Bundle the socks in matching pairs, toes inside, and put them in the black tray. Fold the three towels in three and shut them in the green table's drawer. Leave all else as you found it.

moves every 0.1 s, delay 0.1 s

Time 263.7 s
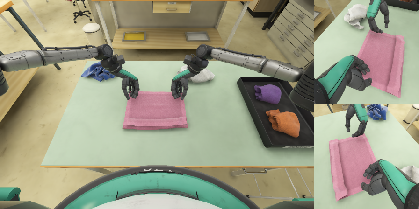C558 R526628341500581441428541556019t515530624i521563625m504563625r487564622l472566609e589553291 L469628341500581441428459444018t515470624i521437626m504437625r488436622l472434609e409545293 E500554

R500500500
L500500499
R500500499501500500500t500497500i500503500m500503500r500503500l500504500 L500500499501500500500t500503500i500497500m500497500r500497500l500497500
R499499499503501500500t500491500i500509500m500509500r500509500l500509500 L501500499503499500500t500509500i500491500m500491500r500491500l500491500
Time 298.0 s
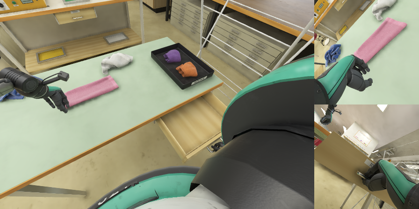C555 R581673301456554572471416546000t515543623i522549625m504545622r487547622l472554609e582595239 L402624329511597476540474412021t516471624i521435625m504435625r487435622l472434609e390547238 E469552

R508499488l503495498
R508499489
R506499492l502495498
hold
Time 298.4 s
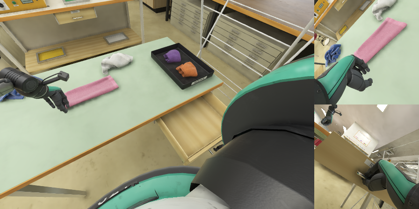C555 R583673298456554572472416546000t515543623i522549625m504545622r487547622l473554609e582595240 L402624329511597476540474412021t516471624i521435625m504435625r487435622l472434609e390547238 E469552

hold
hold
R504499495
R507499491
R508499488
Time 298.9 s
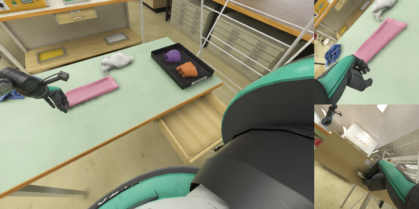C555 R584673297456554572471416546000t515543623i522549625m504545622r487547622l472554609e582595240 L402624329511597476540474412021t516471624i521435625m504435625r487435622l472434609e390547238 E469552

R508499489
R506499492
hold
hold
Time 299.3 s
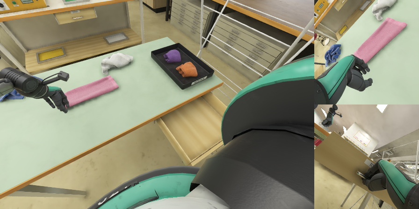C555 R585673294456554572472416546000t515543623i522550625m504545622r487547622l472554609e582595241 L402624329511597476540474412021t516471624i521435625m504435625r487435622l472434609e390547238 E469552

R502499498t506525488i497481491m501496498l501496499
R501499498t502509497i499493498m500499500l501499500
Rt500499500i500501500m500501500r500501500l500501500
Rt500499500i500501500r500502500l500502500
Rt500499499i500503500m500502499r500503500l500502500
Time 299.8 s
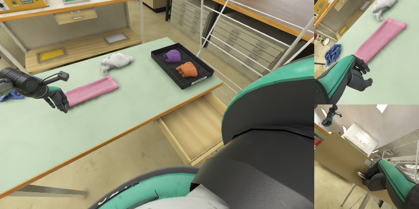C555 R585673294456554572472416546000t515541624i522552626m504546623r487547622l472555610e582595240 L402624329511597476540474412021t516471624i521435625m504435625r487435622l472434609e390547238 E469552

Rt500499500i500502500m500503500r500503500l500502500
Rt500495500i500508500m499508501r500507500l500505499
R501500499t499486500i500515498m499514502r500512500l500507499
Rt499482501i500518498m500518502r500517501l500511500
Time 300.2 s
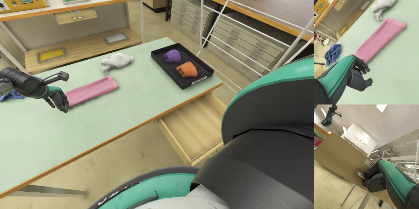C555 R585673294456554572472416546001t515537624i522556627m503551623r487553622l473559609e582595240 L402624329511597476540474412021t516471624i521435625m504435625r487435622l472434609e390547238 E469552

Rt500488501i499512499m501515502r500511500l500509500
Rt500496500i499504500r500509500l500508500
Ri499501501
Rt500501500m500502500
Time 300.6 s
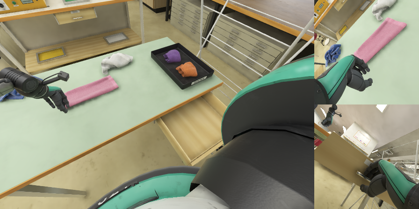C555 R585673294456554572472416546029t515524624i521569625m504568625r487568622l473570609e582595240 L402624329511597476540474412021t516471624i521435625m504435625r487435622l472434609e390547238 E469552

hold
R499500502m500502500
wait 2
R504494494t500497500i500505501m500505501r500502500l500503500 Lt499503500i500497500m500496500r500496500l501496500
R508487487499500499500t500493500i500511500m500511501r500507500l500507500 Lt499509500i500491500m500491500r500490500l501490500
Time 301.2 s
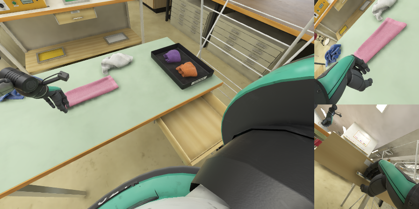C555 R585673294456554572472416546029t515524624i521568625m504568625r487570622l473572609e583594239 L402623329511597476540474412021t516471624i521435625m504435625r487435622l472434609e390547238 E469552

R508477486497500498500i500508500m500508500 Lt500511500i500489500m500489500r500489500l500489500
R504468490496500498500i500503500m500503500e509468449 Lt500508500
R501459495495500497500i500499500
R499452500493501496500
